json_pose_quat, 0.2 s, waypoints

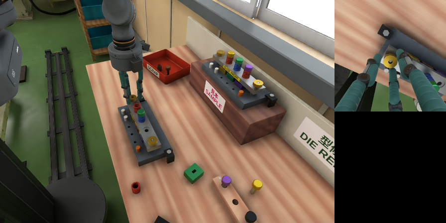R 450 9 85, 0 0 -100, 96 -29 0, 38. Base. Camera 336 -571 580, 28 65 -70, 92 -39 1
{"arm": {"position": [0.450, 0.009, 0.085], "rotation": [0.000, -0.804, -0.595, -0.001], "gripper": 0.038}, "base": [0.000, 0.000, 0.000]}

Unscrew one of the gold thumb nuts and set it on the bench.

{"arm": {"position": [0.451, 0.009, 0.085], "rotation": [0.000, -0.918, -0.397, 0.000]}}
